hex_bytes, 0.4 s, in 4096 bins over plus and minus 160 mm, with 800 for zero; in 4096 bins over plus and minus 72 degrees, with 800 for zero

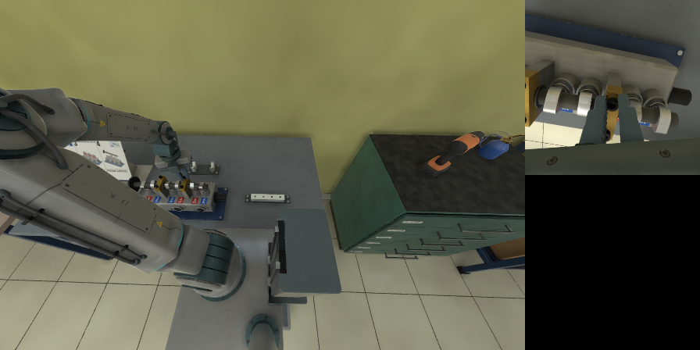R -315 574 407, -1 100 0, 97 1 25, 12. Base. Head -89 54. Camera 766, 0 81 58, 100 0 0

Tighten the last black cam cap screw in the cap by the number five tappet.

80B8017F4806808847FED800800800800800
